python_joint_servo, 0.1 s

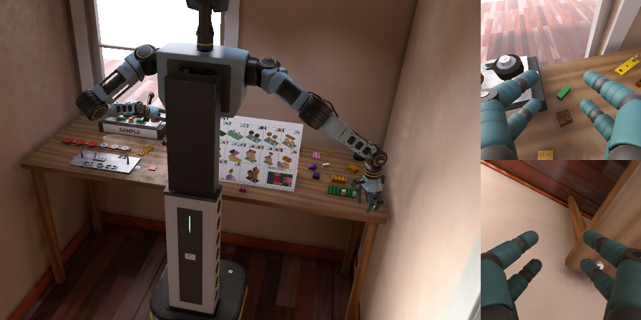R joints 100 139 -131 72 92 -51 -92, -35 -684 902, 2 -7 -100, 89 46 -1, 46, tips 18 -31 131, 19 31 131, -19 31 131, -19 -31 131. L joints -56 36 13 126 47 -9 73, 368 309 979, 86 -22 -47, -26 -96 -2, 46, tips 19 31 131, 19 -31 131, -19 -31 131, -19 31 131. Torso joints 862. Base. Camera -1526 -423 1904, 85 14 -50, 19 -98 5
right.servo_j([1.753, 2.433, -2.292, 1.258, 1.612, -0.885, -1.609])
right.gripper.move(0.046)
right.move_thumb(0.018, -0.031, 0.131)
right.move_index(0.019, 0.031, 0.131)
right.move_middle(-0.019, 0.031, 0.131)
right.move_ring(-0.019, -0.031, 0.131)
left.servo_j([-0.979, 0.631, 0.223, 2.195, 0.825, -0.150, 1.274])
left.gripper.move(0.046)
left.move_thumb(0.019, 0.031, 0.131)
left.move_index(0.019, -0.031, 0.131)
left.move_middle(-0.019, -0.031, 0.131)
left.move_ring(-0.019, 0.031, 0.131)
torso.move(0.862)
base.move(0.000, 0.000, 0.000)

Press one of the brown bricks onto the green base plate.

right.move_middle(-0.019, 0.030, 0.131)
right.move_ring(-0.019, -0.030, 0.131)
left.servo_j([-0.893, 1.007, 0.173, 2.200, 0.982, -0.339, 1.304])
left.move_thumb(0.019, 0.032, 0.131)
left.move_index(0.019, -0.031, 0.132)
left.move_middle(-0.019, -0.032, 0.132)
left.move_ring(-0.019, 0.031, 0.132)
